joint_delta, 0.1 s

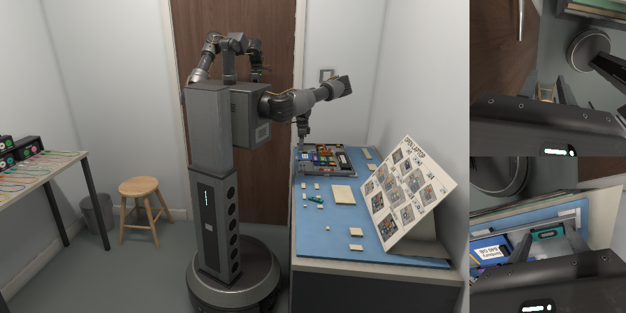R joints 98 25 -113 109 -69 0 57, 482 -181 844, 0 0 -100, 90 44 0, 67. L joints 134 14 -121 91 -72 42 93, 537 160 1123, 0 1 -100, -93 -37 -1, 38. Torso joints 691. Base. Camera -1061 -849 1509, 73 55 -40, 59 -81 -4

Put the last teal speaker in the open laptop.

R511502506509493510507500 L500500500501500500500500 B500500500
